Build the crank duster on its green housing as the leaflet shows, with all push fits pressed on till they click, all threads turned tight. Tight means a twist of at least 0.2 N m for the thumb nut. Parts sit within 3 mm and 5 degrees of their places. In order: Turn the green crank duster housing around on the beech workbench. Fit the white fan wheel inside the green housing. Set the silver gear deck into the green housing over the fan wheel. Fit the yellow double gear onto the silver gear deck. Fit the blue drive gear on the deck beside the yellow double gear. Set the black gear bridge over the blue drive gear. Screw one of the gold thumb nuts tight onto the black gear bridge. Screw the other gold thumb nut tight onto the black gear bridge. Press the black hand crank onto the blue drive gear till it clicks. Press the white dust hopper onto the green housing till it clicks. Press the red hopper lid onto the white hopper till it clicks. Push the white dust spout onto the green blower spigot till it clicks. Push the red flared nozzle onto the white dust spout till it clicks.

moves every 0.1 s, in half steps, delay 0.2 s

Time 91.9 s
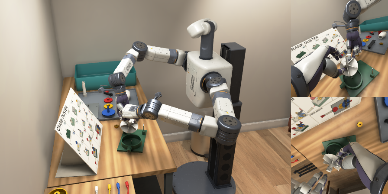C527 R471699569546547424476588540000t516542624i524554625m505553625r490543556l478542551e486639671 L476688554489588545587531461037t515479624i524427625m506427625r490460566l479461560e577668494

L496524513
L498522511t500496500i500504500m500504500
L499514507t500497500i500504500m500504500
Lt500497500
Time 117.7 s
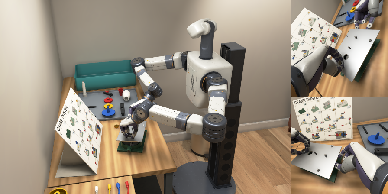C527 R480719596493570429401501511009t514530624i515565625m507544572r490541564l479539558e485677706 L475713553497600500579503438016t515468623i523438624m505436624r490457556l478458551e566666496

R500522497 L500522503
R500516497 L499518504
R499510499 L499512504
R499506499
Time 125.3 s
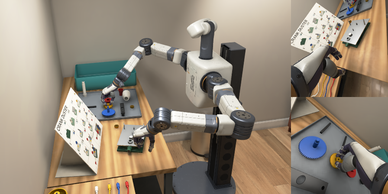C527 R434723666496600499401495488012t515535623i524562625m506563624r491541558l479540553e499652740 L494700513500600500577500437040t515480624i523425625m506425625r490459565l478461559e592661493

R529430434501498501500i499494499
R534432425t501510497m500495498r500501499l500501499e480460457
R539440417500496500500i499493498r500501499l500501499e477460446
R542450411m500494498e475464439
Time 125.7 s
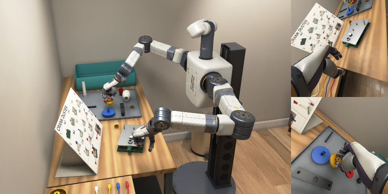C527 R440709653495600499401495487012t516536623i524562625m506563624r490542557l478541552e496645733 L494700513500600500577500437040t515480624i523425625m506425625r490459565l478461559e592661493

R543460406t502511497r500501499e473470429
R545470405501498499500e475472424
R545476402500496500500e476480417
R545480402500496500500e480482416
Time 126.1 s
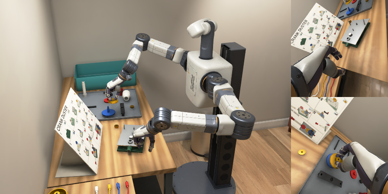C527 R449700633495600499401495485011t516535624i524562625m506562624r490543556l478542551e490638718 L494700513500600500577500437040t515480624i523425625m506425625r490459565l478461559e592661493

R546482401499496499500e484484411
R546482401e490482406
R546486401500498500500e494486404
R546492401500496500500e498494402
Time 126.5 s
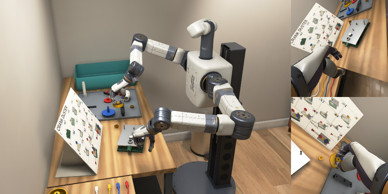C527 R458696612496600499402495483011t516535624i524562625m506562624r490543555l478542551e486634699 L494700513500600500577500437040t515480624i523425625m506425625r490459565l478461559e592661493

R547500399e503498399
R547508402500496500500e508504401
R545522405e511514403
R542538411e508540409
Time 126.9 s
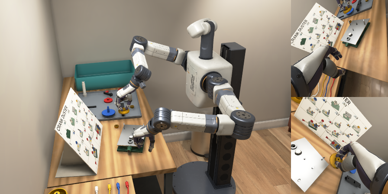C527 R468696590496600499402496480011t516535624i524562625m506562624r490543555l478542551e487633678 L494700513500600500577500437040t515480624i523425625m506425625r490459565l478461559e592661493

R535550421499498501500e501574422
R530556435e498596441
R520548458e499584463
R509534481e499560483
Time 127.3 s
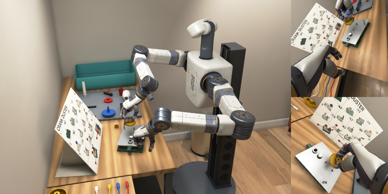C527 R476706573495600499402495479011t516535624i524562625m506562624r490543555l478542551e488647660 L494700513499600500577500437040t515480624i523425625m506425625r490459565l478461559e592661493

R503518494e498540496
R501510499e497528503
R500504500500498500500e499512501
Re499508501
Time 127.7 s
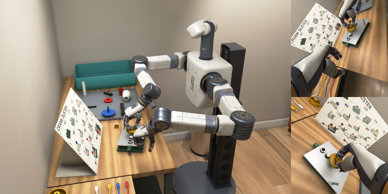C527 R477711570495600499402495479011t516535624i524562625m506562624r490543555l478542551e487657658 L494700513499600500577501437040t515480624i523425625m506425625r490459565l478461559e592662493

hold
hold
hold
hold
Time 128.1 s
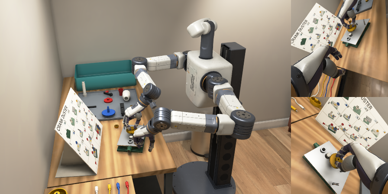C527 R477711570495600499403495478011t516535624i524562625m506562624r490543555l478542551e487658658 L494700513500600500577500437040t515480624i523425625m506425625r490459565l478461559e592661493

Rt501512496m500496499
R500500500499500499500
R500502503497500497500
R502502504496500496500
R500502503496500496500
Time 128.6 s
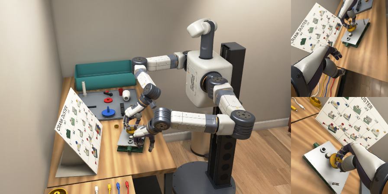C527 R477711570496600498403496478011t516535624i524562625m506562625r490543555l478542551e487659659 L495700513500600500577501437040t515480624i523425625m506425625r490459565l478461559e592661493

R500504503497500497500
R501508501
R500512500499500499500
R500512500
